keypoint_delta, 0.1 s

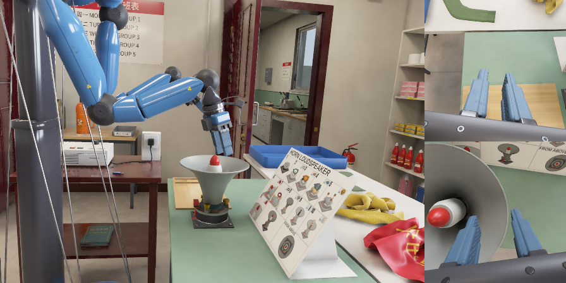R 49 215 1018, 29 96 3, 43 -10 -90, 43. L -15 138 1477, 71 70 6, -2 11 -99, 22. Base. Camera 493, 1 18 98, 100 -5 0

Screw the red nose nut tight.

R497505461535490505522489499 L500500500500500501500500501 B500500500
